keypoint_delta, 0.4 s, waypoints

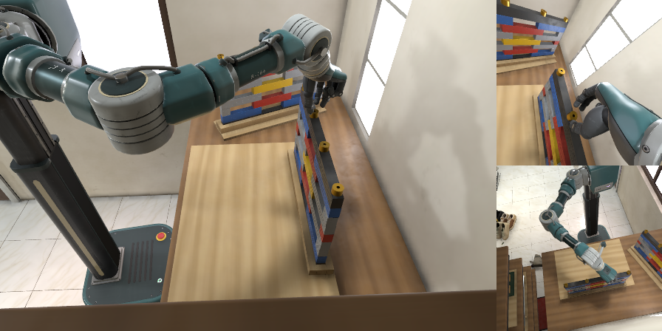R 153 429 649, 1 100 0, 65 0 76, 27, tips 15 26 124, 24 68 126, 6 68 125, -10 40 66, -22 39 60. Base. Camera 743, -1 70 72, 100 2 0

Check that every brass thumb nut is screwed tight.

R500516498503500503497500496t499500500i500501500m500499500r500500500l500500500 B500500500
